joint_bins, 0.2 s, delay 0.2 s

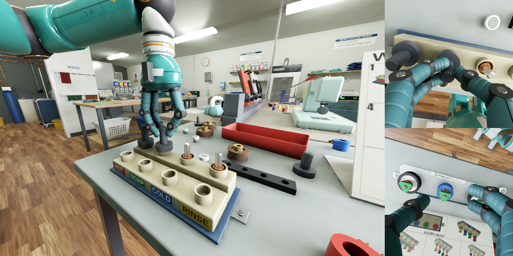R joints 102 89 -65 116 115 -101 -68, 360 -292 242, 1 0 -100, -52 86 0, 49, tips 0 -34 146, 12 33 147, -12 33 147. L joints 48 88 -27 132 -81 96 -12, 316 314 101, 0 -1 -100, 36 -93 1, 6, tips 0 13 145, 12 -8 146, -12 -12 146. Torso joints 483. Base. Camera 172 68 185, 66 70 -28, 73 -68 0

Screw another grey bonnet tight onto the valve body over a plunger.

128 128 128 128 128 128 128 101 128 128 128 128 128 128 128 128 128 124 127 132 129 127 129 46 0 128 128 128 128 128 128 128 128 128 128 128 128 128
